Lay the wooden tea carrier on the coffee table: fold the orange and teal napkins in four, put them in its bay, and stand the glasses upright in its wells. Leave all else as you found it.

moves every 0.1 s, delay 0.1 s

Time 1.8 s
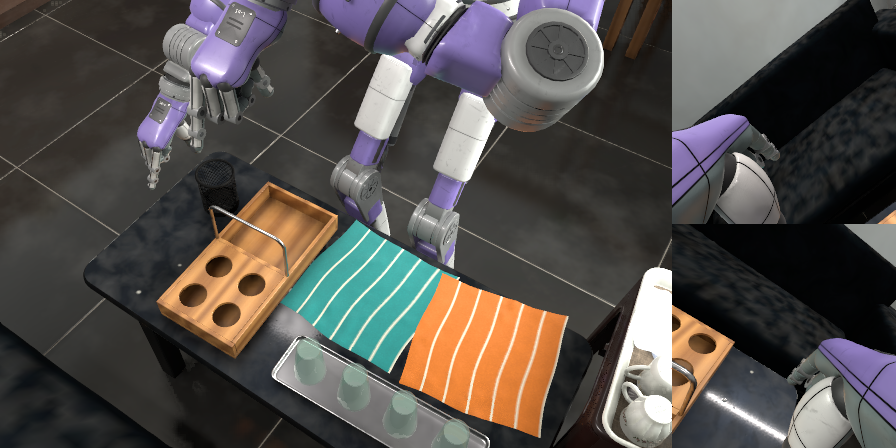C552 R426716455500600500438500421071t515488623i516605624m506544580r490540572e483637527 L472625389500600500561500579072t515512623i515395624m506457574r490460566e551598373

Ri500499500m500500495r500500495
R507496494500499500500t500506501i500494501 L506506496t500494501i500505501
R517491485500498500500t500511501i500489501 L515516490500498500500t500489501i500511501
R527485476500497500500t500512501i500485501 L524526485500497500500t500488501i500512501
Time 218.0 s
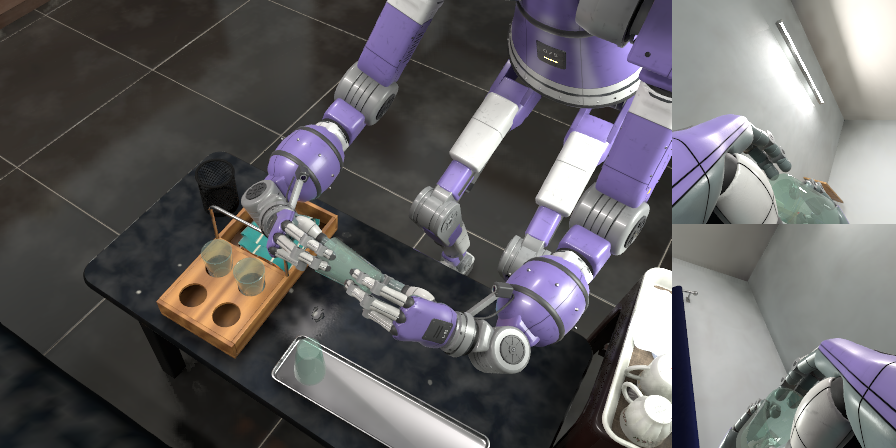C552 R501689383579500438457429444047t515514624i524576625m507577625r490542556e516694480 L513688373421500561544570556057t515489624i524418625m506417625r490459566e611697407

R481501513 L513503488
R471501518502500503500 L514505485495501495500
R469500516507499511500e471487513 L504505490487502487500e521493474
R470500511512498518500e463481516 L493505497482503480500e523489468
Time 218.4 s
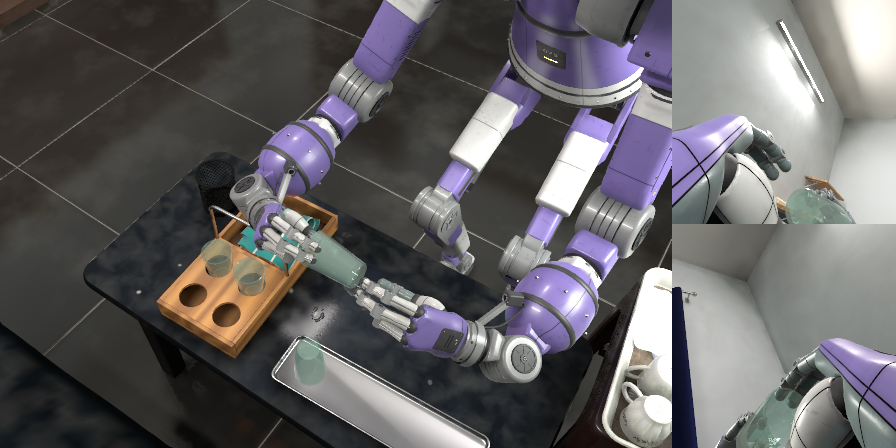C552 R494689387579502438458429444047t515514624i524576625m507577625r490542556e513693482 L517690369421504561546571554057t515489624i524418625m506417625r490459566e613696404

R470500509516498523500 L488506501480503478500e518487468
R468500509518498526500 L484508502479502478500e511484468
R467501509518498527500 L481511504479502478500
R465501509518497528500 L480514504480503477500
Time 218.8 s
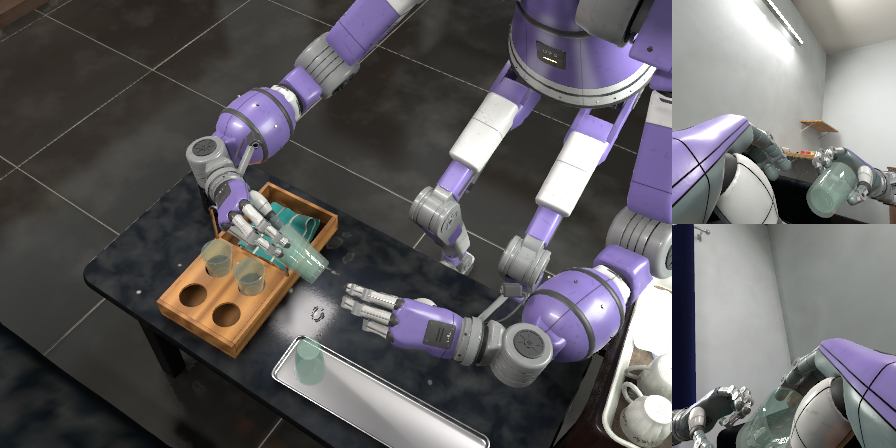C552 R481691392574540446482434427047t515514624i524576625m507577625r490542556e496683489 L512694369431544558569566532057t515489624i524418625m506417625r490459566e620691391

R465502509518497528500 L480517504479503477500
R467504508518498527500 L481521504479502478500
R468507508517498526500 L480527504479502478500
R467515508515498524500 L479532504480502478500
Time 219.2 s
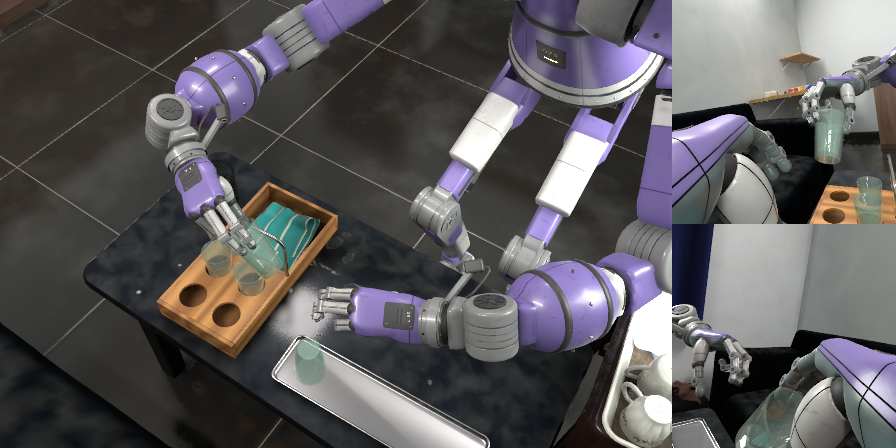C552 R466694397551579465509455411047t515514624i524576625m507577625r490542556e483670490 L505703370454579541588546511057t515489624i524418625m506417625r490459566e616682378

R466527509513498521500 L478536505480502478500
R467534509512499518500 L479535505481502480500
R469537508511499516500 L482530504483502483500
R471535507510499516500 L486524503486502486500e469489503
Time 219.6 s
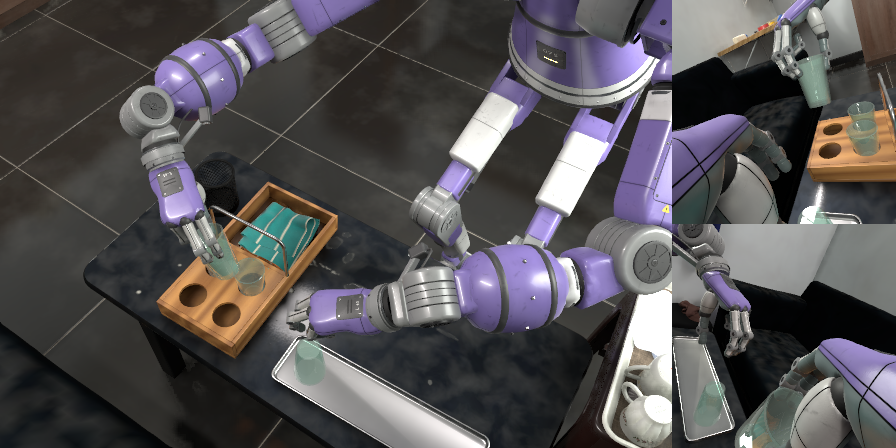C552 R450705402525596484522479405047t515514624i524575625m507577626r490542556e479663486 L497719372483597516598517498057t515489624i524418625m506417625r490459566e601676376

R475531506508499514500 L490518502490501490500e476491503
R480525505507499511500 L493512501494501494500e484494504
R486518504505499508500 L497506501497500497500
R491511502503499506500
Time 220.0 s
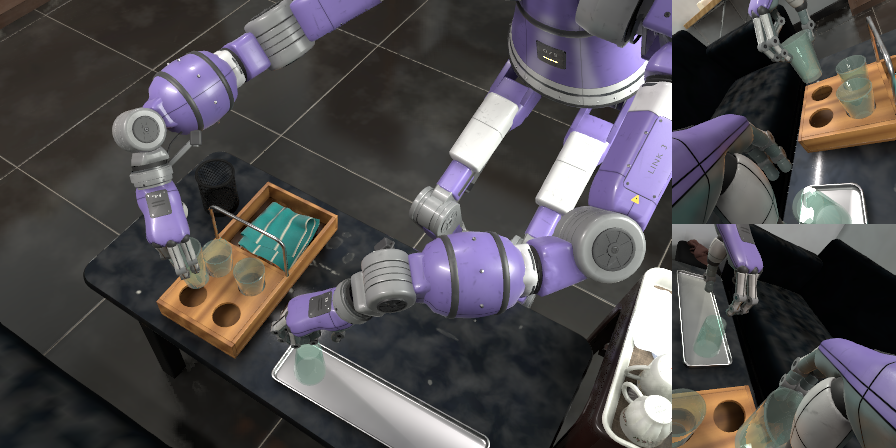C552 R439719405506600497526496404047t515514624i524576625m507577626r490542556e479662479 L493727372499600501600501495057t515489624i524418625m506417625r490459566e590673378

R496506501
hold
hold
hold
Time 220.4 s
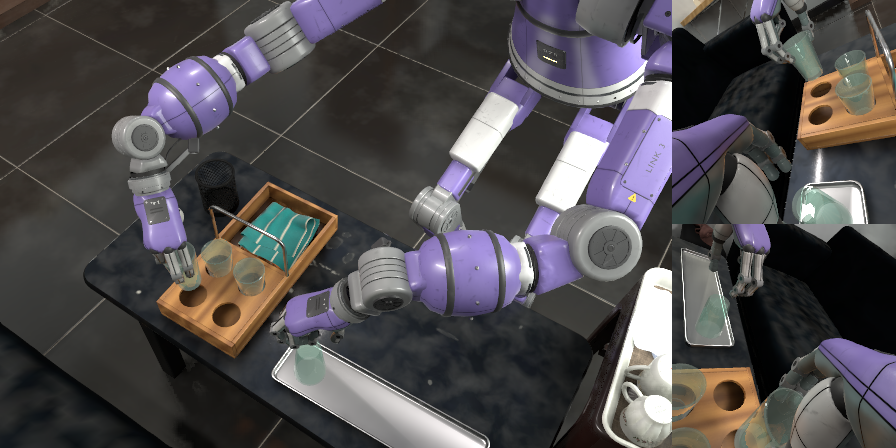C552 R436722406501600500527500404047t515514624i524576625m507577626r490542556e479661477 L493728372500600500600500495057t515489624i524418625m506417625r490459566e590673378

R500504500 L498504501
R500513499500501500500 L495514502
R500521499 L494522502501501500500
R500524499 L495524502
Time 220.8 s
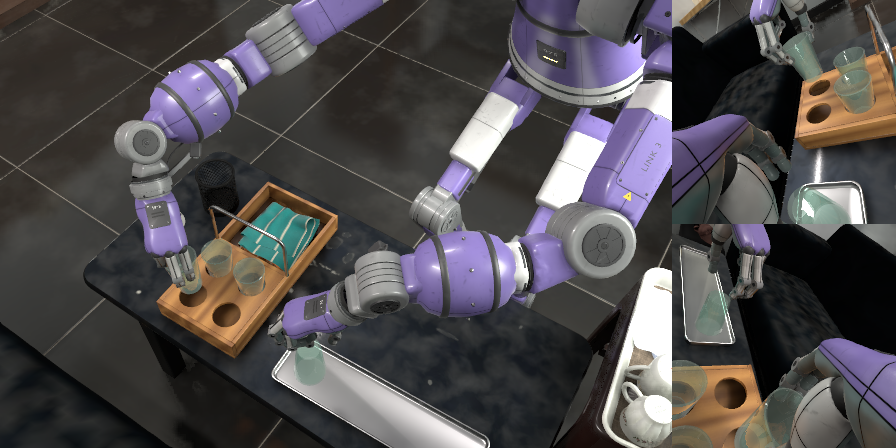C552 R436726406501600500526500404047t515514624i524576625m507577626r490542556e479662476 L491732372500600500600500495057t515489624i524418625m506417625r490459566e588673379

R500523499 L497522501
R500523500 L499518501
R500522500 L500514500
R500518500 L500511500
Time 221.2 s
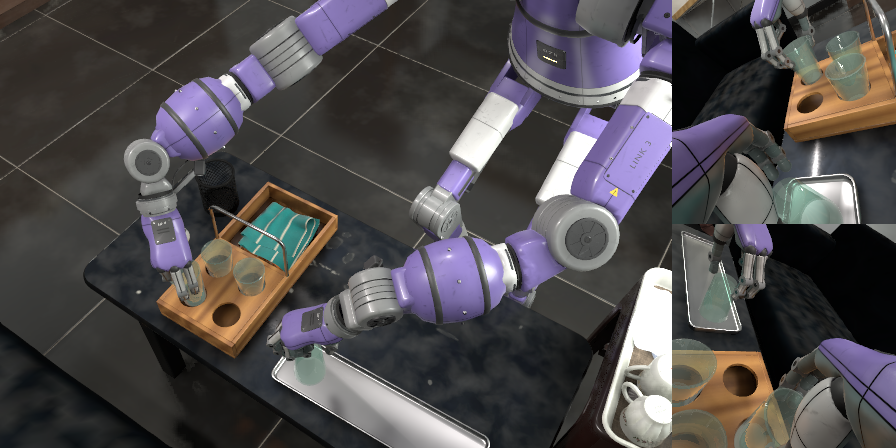C552 R436736406501600500526500403047t515514624i524576625m507577626r490542556e482663468 L490740373500600501600500494057t515489624i524418625m506417625r490459566e584674383

R500513500 L500508500
R501507500
L500500500
hold
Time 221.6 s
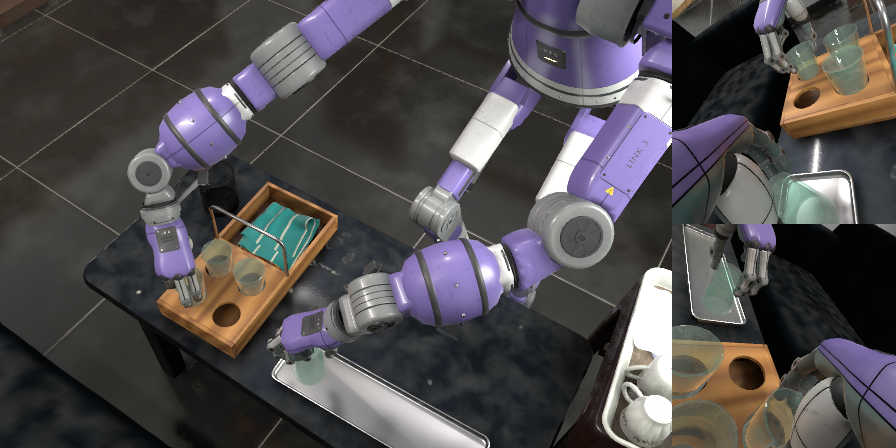C552 R436741406501600500526500403047t515514624i524576625m507577626r490542556e483660459 L490743373500600501600500494057t515489624i524418625m506417625r490459566e583674385

R500500500
hold
hold
Rt500510499i499495499m500495499r500501500e500493490 Lt500495500i500505500m500505500
Rt500501500i500499500m500499500r500501500 Lt500489500i500511500m500510500
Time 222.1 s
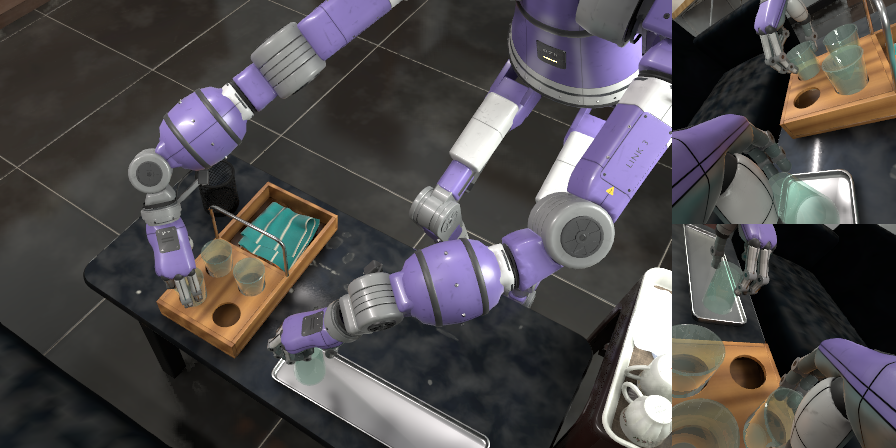C552 R436741406500600500526500403047t515514624i524576625m507577626r490542556e483660459 L490743373500600501600500494057t515489624i524418625m506418625r490459566e583675385

Rt500499500i500501500m500501500r500499500 Lt500488500i500512500m500511500
Rt500499500i500502500m500502500r500499500 Lt500498500i500500501m501500500
Rt500499500i500502500m500502500 Lt500494499i500501500m500501500r500500499
Rt500498500i500503500m500503500 Lt501487498i499504499m500504499r500500497
